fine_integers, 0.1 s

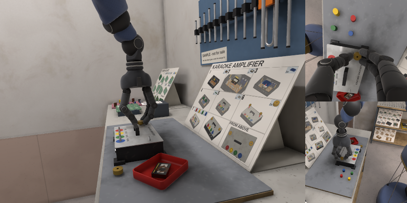R 676 12 84, 0 0 -100, 99 -15 0, 15, tips 0 -19 177, 15 17 179, -15 19 178. Base. Camera 419 -614 252, 45 88 -16, 88 -46 -7
67570,1217,8434,-23765,-20507,-48,1470,0,-1895,17699,1517,1735,17859,-1517,1914,17802,0,0,0

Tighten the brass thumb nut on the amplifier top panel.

67597,1234,8411,-23671,-20642,-16,0,0,-1712,17552,1517,1417,17838,-1517,1907,17756,4,7,2
